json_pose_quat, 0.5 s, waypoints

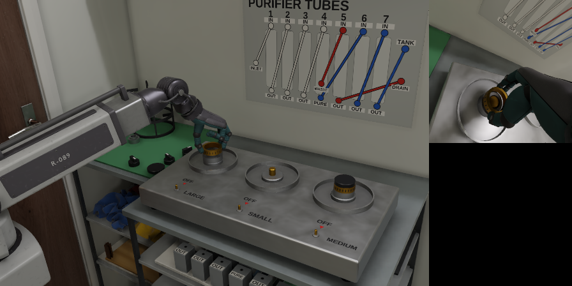R 652 -215 132, -1 0 -100, 87 -50 -1, 53, tips 15 12 122, 24 80 123, 6 79 123, -8 28 64, -17 31 56. Base. Camera -281 -905 706, 73 53 -44, 56 -82 -7
{"arm": {"position": [0.652, -0.215, 0.132], "rotation": [0.003, -0.865, -0.501, 0.001], "gripper": 0.053, "thumb": [0.015, 0.012, 0.122], "index": [0.024, 0.080, 0.123], "middle": [0.006, 0.079, 0.123], "ring": [-0.008, 0.028, 0.064], "little": [-0.017, 0.031, 0.056]}, "base": [0.000, 0.000, 0.000]}

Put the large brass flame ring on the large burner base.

{"arm": {"position": [0.653, -0.216, 0.123], "gripper": 0.038, "thumb": [0.016, 0.031, 0.119], "index": [0.023, 0.067, 0.122], "middle": [0.006, 0.067, 0.121], "ring": [-0.008, 0.029, 0.063], "little": [-0.017, 0.031, 0.057]}}
